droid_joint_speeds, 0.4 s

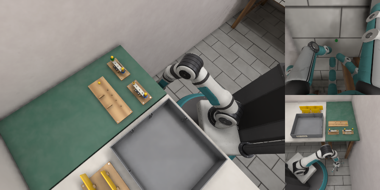R joints 32 53 116 0 12 -109, 416 -226 199, 0 0 -100, 23 97 0, 19, tips 0 -17 143, 109 -35 133, 11 15 144, -11 15 144, -111 -36 131. Torso joints 191. Camera 560 228 1458, -3 -37 -93, -100 -1 4

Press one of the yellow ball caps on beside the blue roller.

[-0.14, 0.53, -0.32, 0.05, -0.20, 0.21, 0.91, 0.000, 0.021, -0.011, -0.005, -0.001, 0.004, -0.012, -0.016, -0.009, 0.011, -0.018, -0.009, 0.004, 0.005, 0.004, 0.000]
